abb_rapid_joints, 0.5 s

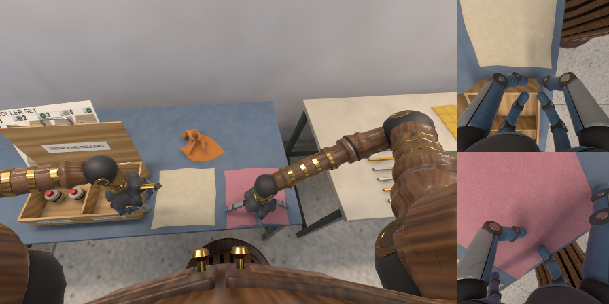R joints 44 71 -142 127 39 -66 -76, 338 -147 15, 0 0 -100, -100 1 0, 39, tips 0 -31 175, 138 0 164, 0 28 174, -138 0 164. L joints 78 86 -131 141 -126 69 -64, 359 321 158, 0 -1 -100, -71 -71 1, 33, tips 0 27 179, 27 0 179, 0 -26 178, -27 0 179. Torso joints 494. Base. Camera 103 -3 923, 52 -4 -86, -7 -100 0
T_ROB_R: MoveAbsJ [44.0,70.8,-142.2,126.7,39.0,-66.4,-75.9], vmax, fine, tool0;
T_ROB_R: g_MoveTo 39.2;
T_ROB_R: Set_thumb [0.0,-31.0,175.0];
T_ROB_R: Set_index [138.4,-0.1,163.8];
T_ROB_R: Set_middle [0.1,27.8,173.5];
T_ROB_R: Set_ring [-137.9,0.1,164.0];
T_ROB_L: MoveAbsJ [77.8,85.9,-131.0,140.8,-126.2,68.6,-63.5], vmax, fine, tool0;
T_ROB_L: g_MoveTo 33.1;
T_ROB_L: Set_thumb [0.0,26.6,178.8];
T_ROB_L: Set_index [27.0,-0.3,178.8];
T_ROB_L: Set_middle [-0.3,-26.1,178.4];
T_ROB_L: Set_ring [-26.9,0.4,179.2];
Set_torso [494.0];
Set_base [0.0,0.0,0.0];

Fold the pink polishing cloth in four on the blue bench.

T_ROB_R: MoveAbsJ [44.0,70.8,-142.1,126.6,39.1,-66.3,-76.0], vmax, fine, tool0;
T_ROB_R: g_MoveTo 54.5;
T_ROB_R: Set_thumb [0.0,-35.8,178.2];
T_ROB_R: Set_index [144.8,-0.1,158.8];
T_ROB_R: Set_middle [0.2,34.3,177.0];
T_ROB_R: Set_ring [-143.7,0.1,159.3];
T_ROB_L: MoveAbsJ [77.7,85.9,-131.0,140.7,-126.2,68.6,-63.6], vmax, fine, tool0;
T_ROB_L: g_MoveTo 33.5;
T_ROB_L: Set_thumb [0.0,26.5,178.7];
T_ROB_L: Set_index [26.9,-0.4,178.7];
T_ROB_L: Set_middle [-0.3,-26.9,177.8];
T_ROB_L: Set_ring [-26.8,0.4,179.2];
Set_base [0.1,0.2,0.0];
